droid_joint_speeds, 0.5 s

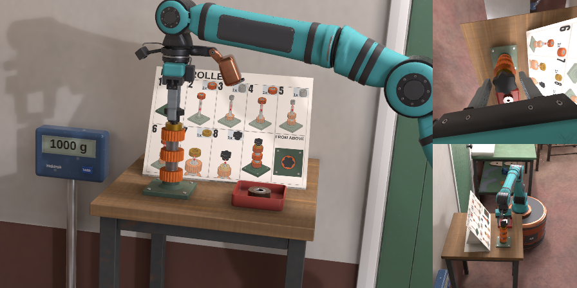R joints -12 28 56 0 96 164, 906 184 195, 0 0 -100, 47 -88 0, 60. Base. Camera -6 1515 528, 49 -83 -24, -85 -52 6

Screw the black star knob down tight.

[0.00, -0.01, 0.01, 0.00, -0.01, -0.98, 0.46, 0.000, 0.000, 0.000]
